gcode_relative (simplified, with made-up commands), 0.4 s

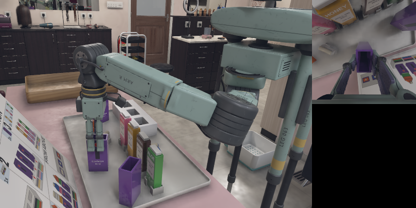R 684 -184 954, 0 0 -100, 61 79 0, 36. Base. Camera 978 371 1343, -63 -67 -40, -74 67 5

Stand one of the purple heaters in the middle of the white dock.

G91 G1 X-1.8 Y-2.8 Z35.9 A0.0 B0.0 C1.0 S29.8
